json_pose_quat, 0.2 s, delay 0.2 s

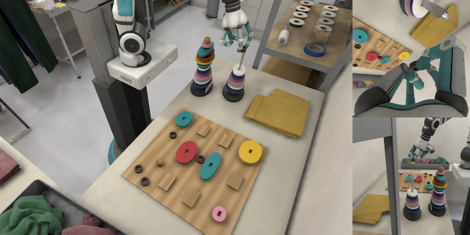R 474 214 347, 37 -7 -93, 91 -17 37, 45, tips 0 28 100, 26 -8 108, 22 25 147, -21 21 146, -26 -8 108. Base. Camera 719 -626 842, -37 54 -76, 83 56 0
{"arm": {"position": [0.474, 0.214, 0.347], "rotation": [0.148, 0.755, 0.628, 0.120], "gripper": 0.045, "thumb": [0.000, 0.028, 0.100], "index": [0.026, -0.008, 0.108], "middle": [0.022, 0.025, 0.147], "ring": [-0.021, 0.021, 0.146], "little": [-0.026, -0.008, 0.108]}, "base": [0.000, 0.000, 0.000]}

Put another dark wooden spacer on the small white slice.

{"arm": {"position": [0.458, 0.301, 0.358], "rotation": [0.134, 0.687, 0.701, 0.138], "gripper": 0.030, "thumb": [0.000, 0.027, 0.100], "index": [0.025, -0.008, 0.109], "middle": [0.003, 0.020, 0.142], "ring": [-0.004, 0.019, 0.141], "little": [-0.025, -0.008, 0.109]}}
